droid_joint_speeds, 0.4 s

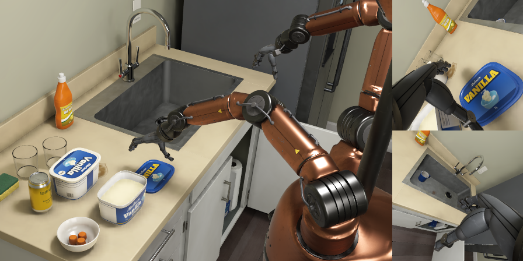R joints -37 -8 -58 120 -55 27 38, 399 -405 346, 0 0 -100, 90 -43 0, 81, tips 13 -10 103, 18 89 104, 3 90 105, -11 90 102. L joints -44 90 -52 59 36 22 11, 648 -84 96, -1 1 -100, -100 0 1, 81, tips 12 31 89, 18 -110 90, 3 -110 91, -11 -111 87. Torso joints 289. Camera -24 1171 1138, 32 -77 -55, -90 -43 7

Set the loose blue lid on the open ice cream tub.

[0.00, 0.00, 0.01, 0.01, -0.01, 0.00, 0.01, 0.00, 0.000, 0.000, 0.000, 0.000, 0.000, 0.000, 0.000, 0.000, 0.000, 0.000, 0.000, 0.000, 0.01, 0.02, 0.01, 0.00, 0.00, -0.02, 0.00, 0.00, 0.000, 0.000, 0.000, 0.000, 0.000, 0.000, 0.000, 0.000, 0.000, 0.000, 0.000, 0.000, 0.000]
